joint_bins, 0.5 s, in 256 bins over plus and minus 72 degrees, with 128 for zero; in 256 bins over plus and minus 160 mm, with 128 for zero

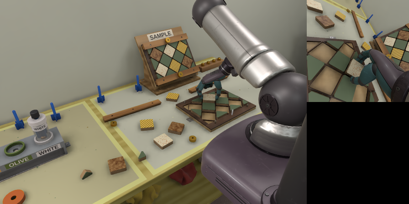R joints 12 69 -46 86 -90 -77 42, 508 -247 43, 1 0 -100, 70 71 1, 54, tips 15 10 124, 24 80 125, 6 79 126, -10 43 56, -22 42 51. Torso joints 724. Base. Camera -134 464 610, 72 -45 -53, -55 -83 -4

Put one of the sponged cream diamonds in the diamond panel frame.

120 120 127 139 129 131 130 164 128 126 128 128 131 128 128 132 128 128 127 130 128 129 131 128 128 128 128
